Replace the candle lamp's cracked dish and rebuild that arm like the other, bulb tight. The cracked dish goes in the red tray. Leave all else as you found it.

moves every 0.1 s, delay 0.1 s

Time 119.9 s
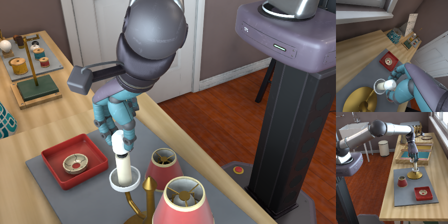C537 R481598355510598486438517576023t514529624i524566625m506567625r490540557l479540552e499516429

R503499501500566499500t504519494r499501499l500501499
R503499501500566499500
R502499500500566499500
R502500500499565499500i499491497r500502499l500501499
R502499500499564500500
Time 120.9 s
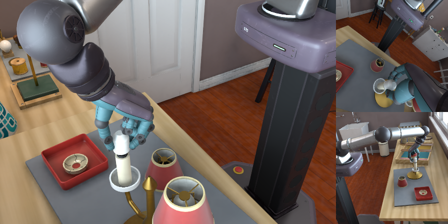C537 R481598355485599492586517549023t516529624i524567625m506566625r490543556l478542550e497527423

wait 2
Rt502528489i497486496m500487494l500500501
R501500501t503531487i497484495m500485493
R501499501t503533486i497483495m500483493
R501499501500503500500l501500500
R501499501500517500500
R501499501499533500500
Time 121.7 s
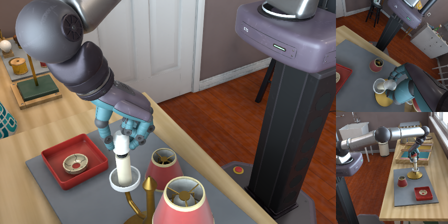C537 R481598355485599493588517545022t515529624i524566625m506566625r490543556l478542551e497527423

R501499501499544501500
R501499500499546500500
R501499500500543500500
R501499500500540500500
R500499499500536501500
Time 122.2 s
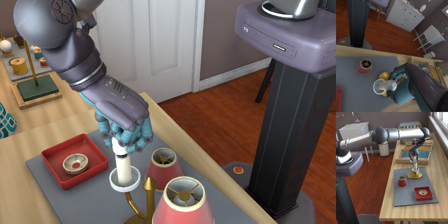C537 R481598355483599503598517487022t512529624i524565625m507566625r490543556l478542551e495525432

R500499499500534501500t509533486e496497524
R500499499499530501500e495501523
R500499499499526501500
R500499499499518501500t513534486i497486495
R500499500
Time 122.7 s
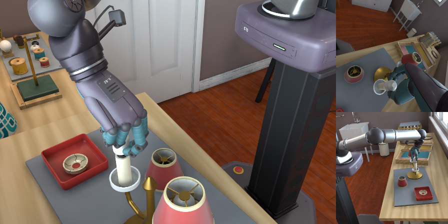C537 R481598355486599510582517445021t508529623i524564625m507566625r490543556l478542551e493524442

hold
Rt516534485m498482492
hold
Rt513526491i498489497m499486495
Rt504509498i499496499m500495498
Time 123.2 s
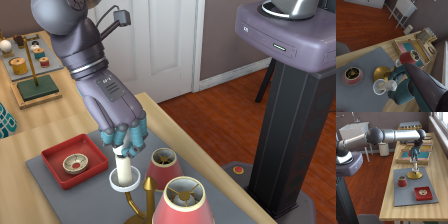C537 R481598355487599510579517441021t508529624i525564625m506566625r490543556l478542551e493523444

Rt499499500i500501500m501501500
Rt499497500i499503500m501504500
Rt500495500i500505500m501506500
Rt504482500i500518500m500517500r500498504l501498502
Rt506471500i500529500m499525500r500499504l500499503
Rt506474500i499525500m499523500r500498507l501498506
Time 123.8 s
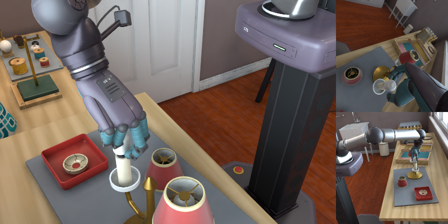C537 R480598355486598510579517441044t509518624i525576625m507577625r490542558l479541552e493523444

Rt504485500i499514500l500499504
Rr500500504
Rr500500502l500500502
Rr500500502
R501497501r500500502l500500502
R501484501t501501500r500500502
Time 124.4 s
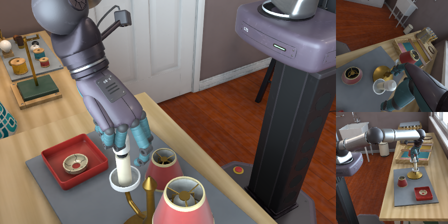C537 R480598355486598510579517441084t514497624i524596626m507596625r490541565l478540558e493522444

R501471502501498499500
R505466508502487498500l501500501
R509471514504475496500
R514483519506466495500
R515493522508464495500
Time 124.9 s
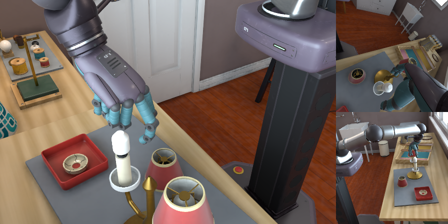C537 R482587358487599510588517456083t515498624i524596626m507596625r490541566l479539559e494519443

R516500523508463496500
R516503523509463497500
R516506522509462498500
R515508520509462499500
R514509519509463500500
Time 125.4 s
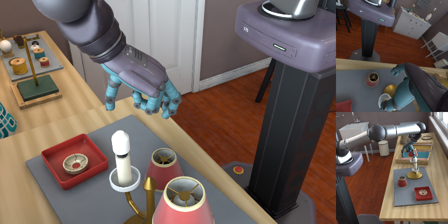C537 R489588367484598514598514512083t515498624i524596626m507596625r490541566l479539560e495521436

R514510519509463501500
R513510518509463502500
R513511518509463503500e513481483
R513512517509463504500e517474483
R513513517508463504500e520470483
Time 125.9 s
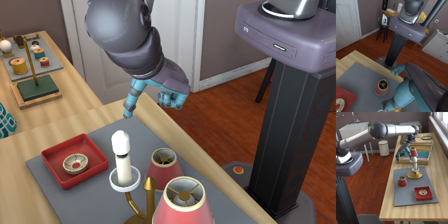C537 R494593375473595515576511564083t515498624i524596626m507596625r490541566l479539560e498518430

R512514517507463505500e519473487
R511514517506464506500
R511515517505464507500
R510516516505463507500
R510517515504463508500
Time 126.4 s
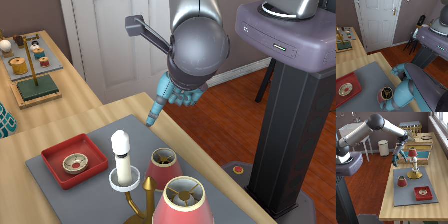C537 R498599381459591506530508595083t515498624i524596626m507596625r490541566l479539560e505507425

R509518514503463508500
R509520514502463508500
R508521513501463508500e503497498
R506523512500463509500e501500497
R505524511499464509500e499504496
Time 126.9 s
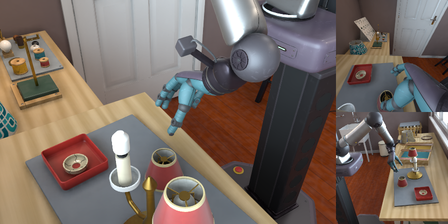C537 R501607386451585483474504596083t515498624i524596626m507596625r490541566l479539560e508503424

R503526509498463508500e497507496
R502527507497464508500
R500527504496465507500
R499526502496469506500
R499523500496475504500
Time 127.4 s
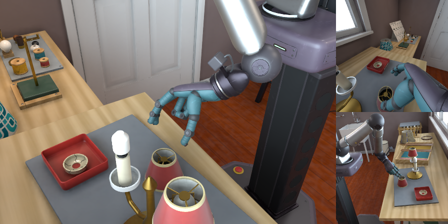C537 R502619387458578455428501569083t515498624i524596626m507596625r490541566l479539560e507507422

R498519499497481503500
R499511499498489502500
hold
hold
hold
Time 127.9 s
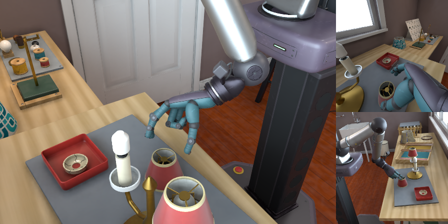C537 R502625386466575444414500552083t515498624i524596626m507596625r490541566l479539560e504513421

hold
hold
hold
R499499501
R498499501
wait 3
R499510498
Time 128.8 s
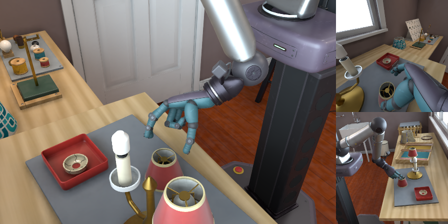C537 R501625386466575444414500552083t515498624i524596626m507596625r490541566l479539560e504513421

R498520496
R496528494
R496527494
R497522494
R498516496
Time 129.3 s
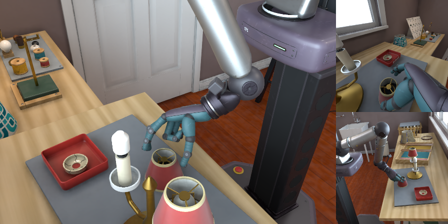C537 R500634384466575444414500552083t515498624i524596626m507596625r490541566l479539560e502521418

R499509499
hold
hold
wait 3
Rt500511500i500489500m500488500
hold
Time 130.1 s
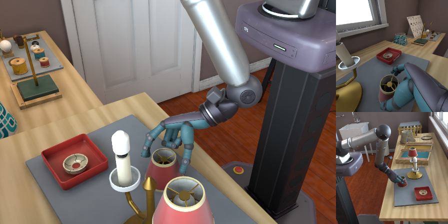C537 R499637383466575444414500552083t515498624i524596626m507596625r490541566l479539560e501525416

Rt500507500i500494500m500494500
Rt500505500i500499500m500499500r500500499l500500499
Rt500505500m500499500r500500497l500500497
Ri500499500m500497500
R500492501t500504500i500498500m500496500r500500497
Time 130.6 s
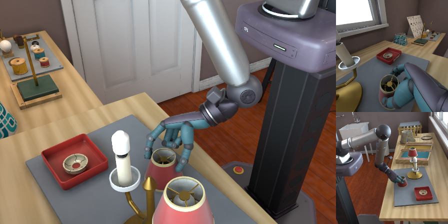C537 R499637383466575444414500552064t515508624i524587626m507588625r490541565l479540558e501525416

R500477500t500504500r500500497l500500498
R500459500499499500500e508460518
R499445499t500505500i500499500m500496500r500501498l500501498e514445525
R498437498i500499500r500501498e522436530
R496433496500499500500e532432533
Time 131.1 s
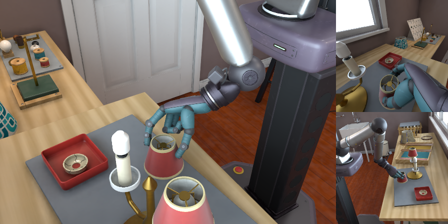C537 R499623382466575443414500551062t515509624i524585626m507587626r490541561l478540555e504514421

R495433493e539432536
R494433491500499500500i500499500m500495499e546435538
R492433488500498500500e551441537
R490434485e554448535
R486436480
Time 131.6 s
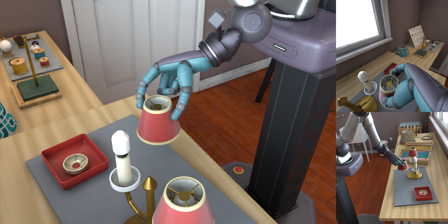C537 R496595378467575443413500550061t516509624i524584626m507586625r490541560l478541554e520485436

R483439475500499500500
R479445469
R475454463500498500500
R473473461t499505500
R475496464
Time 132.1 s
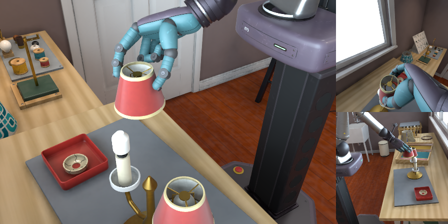C537 R488571366468576443413500548061t516509624i524584626m507586625r490541560l478541554e538472445

R481515473
R489524485
R496521494
R500512500
hold
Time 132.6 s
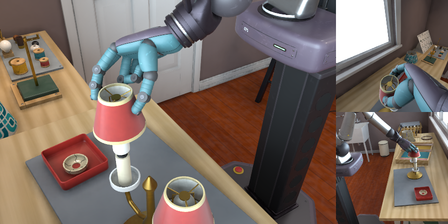C537 R481577356469576443412500548060t515510624i524584626m507586625r490541560l478541554e528479438

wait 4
R501499502
Rt501504500
hold
Rt500503500r500500501
Rl500500501
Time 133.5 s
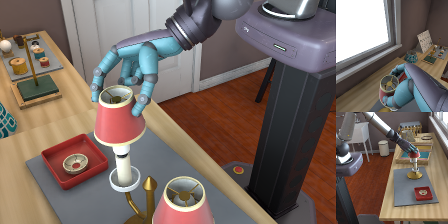C537 R481578356469576442412500548059t515511625i524584626m507585625r490541561l478541555e527479437

Rm500497500
R500500501t500502500r500500501
R500504501499499501500m500498500l501499501
R500509501t500501500r500499501
R500518501e485513493
R500526501499500500500r500500501l500500501
R500532501t500502500m500497500
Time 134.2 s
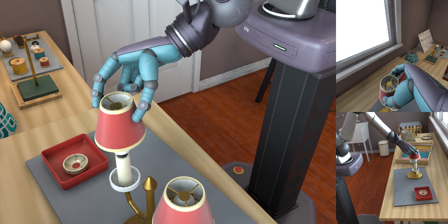C537 R481582356468575442412500547059t515510625i524584626m507585625r490541562l479540556e525481436

R500534501
R501529501t500503500
R501521502
R501511501t500502500m500498500
R501504501
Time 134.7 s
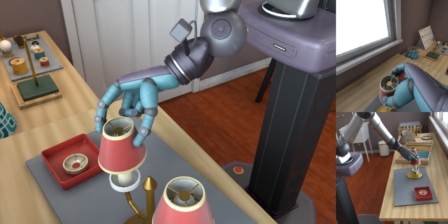C537 R481594356468574441412500547059t515511625i524584626m507585626r490541563l479540557e518489431

Rt499501500
hold
Rr500500501
Rm500498500
Rt500501500m500499500r500499500
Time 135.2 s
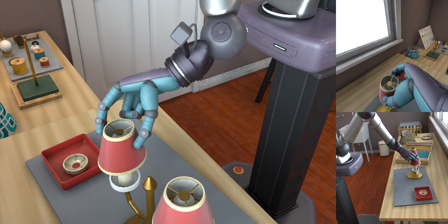C537 R481595356468574441412500547059t516510625i524584626m507585626r490541563l479540557e517490430

Rt500499500i500501500m500501500r500500499
Rt500497500i500504500m500503500
Rt500494500i500506500m500505500
Rt500488500i500510500m500511500r500500502l500500501
Rt500490500m500508500l500500502
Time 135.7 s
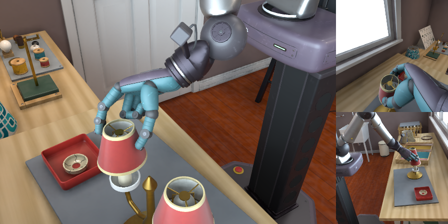C537 R481595356469575441412500547067t516507625i524588626m507589626r490541563l479540557e517490430

Rm500504500
R501497503r500500502
R503487507
R507475513l500499501
R513464524
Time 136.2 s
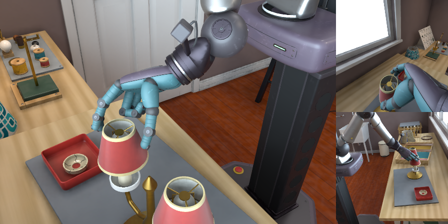C537 R481593357468575441412500547082t515498625i524595626m507595626r491541566l478540559e518489431

R518460533
R521462539
R521467538
R517474531
R512481522
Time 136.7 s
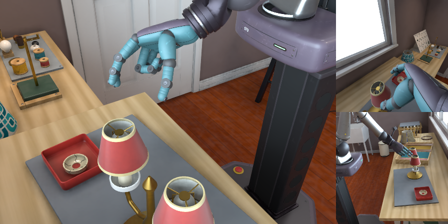C537 R489577371468574441412500547082t515498625i524595626m507595626r490541566l478539560e534474444

R506489512
R503495506
hold
hold
hold
